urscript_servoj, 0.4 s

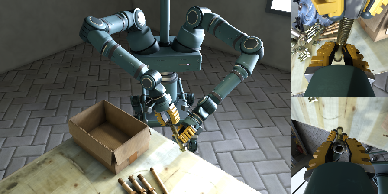R joints 27 66 46 97 95 -34 -86, 634 -31 195, 32 38 -87, -43 -76 -49, 28. L joints 36 83 42 93 136 12 101, 659 6 120, 59 -69 -41, -79 -40 -47, 16. Torso joints 58. Camera 1517 -141 933, -82 1 -57, 3 100 -3
servoj([0.4691, 1.1528, 0.8101, 1.6906, 1.6572, -0.6014, -1.5051]) # right
rq_move(173) # right
servoj([0.6315, 1.4510, 0.7270, 1.6215, 2.3670, 0.2140, 1.7618]) # left
rq_move(207) # left
set_torso([0.058])

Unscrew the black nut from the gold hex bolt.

servoj([0.4664, 1.1511, 0.8067, 1.6923, 1.6528, -0.5982, -1.4887]) # right
rq_move(120) # right
servoj([0.6306, 1.4477, 0.7257, 1.6249, 2.3688, 0.2167, 1.7615]) # left
rq_move(234) # left
